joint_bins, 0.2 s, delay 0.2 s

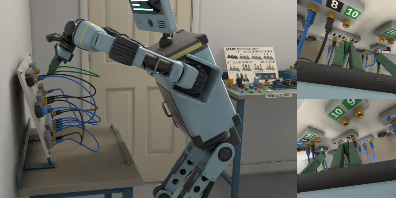R joints 139 29 -94 87 -87 65 -104, 632 -79 383, 52 33 -79, -13 -88 -45, 13. L joints 139 17 -92 78 -92 75 -110, 633 28 381, 51 -18 -84, 4 -97 23, 13. Torso joints 417. Base. Camera 611 1815 674, -22 -95 -23, -97 22 1

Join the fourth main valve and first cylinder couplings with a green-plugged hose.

126 129 129 121 130 128 119 1 127 130 128 122 129 128 122 1 128 128 128 128
